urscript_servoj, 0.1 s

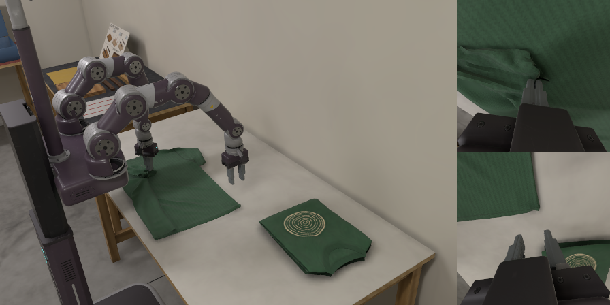R joints 9 46 26 71 0 36 -99, 523 -261 159, 0 0 -100, 100 0 0, 37. L joints 5 47 37 102 1 -6 35, 345 212 48, -1 0 -100, 64 -77 -1, 2. Torso joints 833. Base. Camera -257 -1529 1137, 44 74 -50, 84 -54 -6
servoj([0.1551, 0.8052, 0.4608, 1.2402, -0.0009, 0.6280, -1.7253]) # right
rq_move(153) # right
servoj([0.0810, 0.8287, 0.6435, 1.7745, 0.0147, -0.1008, 0.6029]) # left
rq_move(248) # left
set_torso([0.833])
set_base([0.000, 0.000, 0.0000])

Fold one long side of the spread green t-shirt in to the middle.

servoj([0.1028, 0.8523, 0.6265, 1.7312, 0.0267, -0.0622, 0.6474]) # left
rq_move(255) # left
set_base([0.000, 0.000, -0.0001])
